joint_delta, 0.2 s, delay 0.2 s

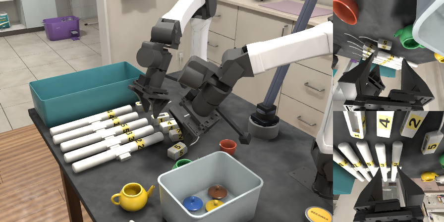R joints 31 -1 112 47 101 14, 342 -153 96, 41 3 -91, -24 97 -7, 42. L joints 37 0 110 43 69 -28, 312 55 112, 13 -55 -83, 95 32 -7, 75. Camera 771 695 629, -43 -76 -49, -87 49 0

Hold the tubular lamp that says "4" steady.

R386363607462525398500 L559528526437529539500
